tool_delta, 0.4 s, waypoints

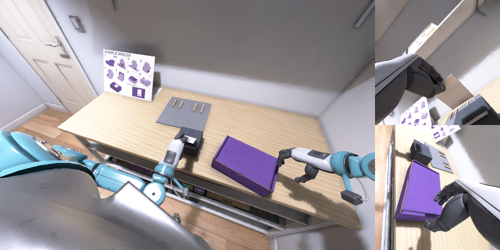R 354 459 212, 0 100 0, -47 0 88, 50, tips 15 14 124, 21 79 125, 4 80 125. L -12 446 334, 29 47 84, -15 88 -44, 0, tips 15 -40 124, 21 -51 125, 5 -52 125. Base. Head 34 47. Camera 1427, 0 73 68, 100 0 0

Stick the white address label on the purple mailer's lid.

R499500500500500500499t500500500i500501500m500501500 L592489505500510505501t501493498i499506498m500502499 B500500500 E499500
